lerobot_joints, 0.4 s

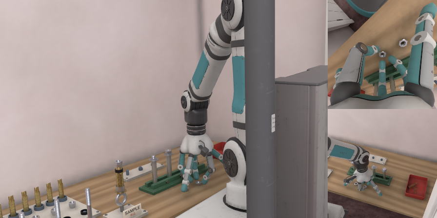R joints 29 -4 140 0 44 -25, 343 -157 844, 0 0 -100, 100 -7 0, 32, tips 0 -24 147, 105 -34 136, 14 20 147, -14 20 147, -112 -36 129. Torso joints 538. Camera -417 850 1337, 65 -73 -20, -76 -65 -5
{"j1.pos": 29.1, "j2.pos": -3.8, "j3.pos": 139.9, "j4.pos": -0.1, "j5.pos": 44.0, "j6.pos": -24.9, "grip.pos": 20, "thumb_x.pos": 0.0, "thumb_y.pos": -23.9, "thumb_z.pos": 146.9, "index_x.pos": 105.5, "index_y.pos": -34.2, "index_z.pos": 135.7, "middle_x.pos": 13.9, "middle_y.pos": 19.6, "middle_z.pos": 146.7, "ring_x.pos": -14.4, "ring_y.pos": 19.7, "ring_z.pos": 147.0, "little_x.pos": -112.2, "little_y.pos": -36.1, "little_z.pos": 129.3, "t1.pos": 537.8}

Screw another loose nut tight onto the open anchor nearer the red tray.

{"j1.pos": 29.1, "j2.pos": -2.7, "j3.pos": 140.4, "j4.pos": -0.1, "j5.pos": 42.3, "j6.pos": -24.9, "grip.pos": 20, "thumb_x.pos": 0.0, "thumb_y.pos": -23.8, "thumb_z.pos": 146.9, "index_x.pos": 110.3, "index_y.pos": -35.7, "index_z.pos": 131.1, "middle_x.pos": 13.8, "middle_y.pos": 19.5, "middle_z.pos": 146.7, "ring_x.pos": -14.4, "ring_y.pos": 19.6, "ring_z.pos": 147.1, "little_x.pos": -111.8, "little_y.pos": -36.3, "little_z.pos": 129.4, "t1.pos": 537.7}
